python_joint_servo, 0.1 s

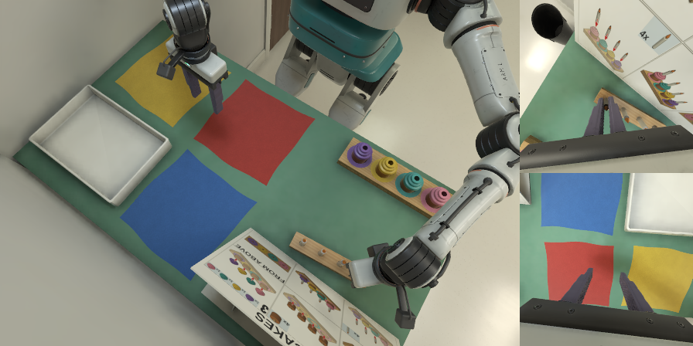R joints 98 27 -89 92 -83 94 -115, 476 -105 915, 0 0 -100, 0 -100 0, 64. L joints 81 51 -78 62 83 -91 60, 556 438 823, 0 0 -100, 77 -64 0, 11. Torso joints 284. Base. Camera 749 289 1590, -28 -23 -93, -64 77 0
right.servo_j([1.712, 0.478, -1.557, 1.606, -1.445, 1.649, -2.008])
right.gripper.move(0.064)
left.servo_j([1.409, 0.891, -1.367, 1.074, 1.444, -1.592, 1.046])
left.gripper.move(0.011)
torso.move(0.284)
base.move(0.000, 0.000, 0.000)

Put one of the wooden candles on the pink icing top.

left.servo_j([1.416, 0.892, -1.365, 1.076, 1.444, -1.602, 1.047])
left.gripper.move(0.008)
